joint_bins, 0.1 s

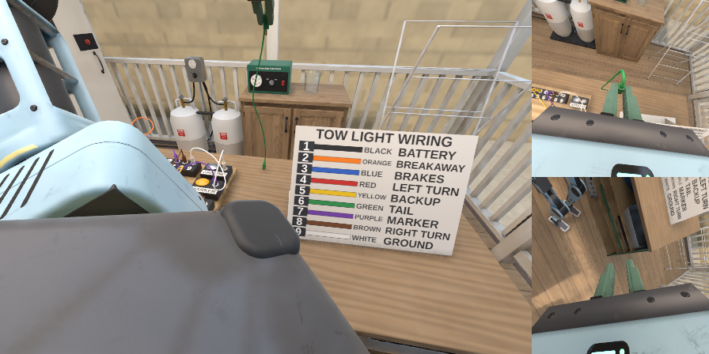R joints 75 75 -25 109 -63 94 74, 421 -347 1112, 10 58 -81, 57 63 52, 21. L joints 44 132 4 103 96 -82 63, 387 572 1342, 44 56 -70, 79 -61 1, 11. Torso joints 436. Base. Head 63 39. Camera 137 76 1358, 35 69 -63, 89 -45 0

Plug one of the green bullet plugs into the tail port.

128 128 128 128 128 128 128 49 127 127 127 131 125 130 132 0 128 128 128 128 128 128
